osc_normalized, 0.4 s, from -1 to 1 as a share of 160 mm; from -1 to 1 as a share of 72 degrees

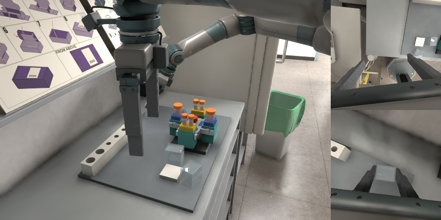R 782 -441 972, 46 2 -89, 3 -100 0, 57. L 635 203 1231, 0 0 -100, 0 -100 0, 128. Base. Camera 523 620 1484, 15 -88 -45, -99 -16 -2

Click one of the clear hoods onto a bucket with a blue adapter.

[-0.125, 0.141, 0.297, 0.010, -0.006, -0.028, 0.26, 0.000, 0.000, 0.000, 0.000, 0.000, 0.000, -1.00, 0.000, 0.000, 0.000]
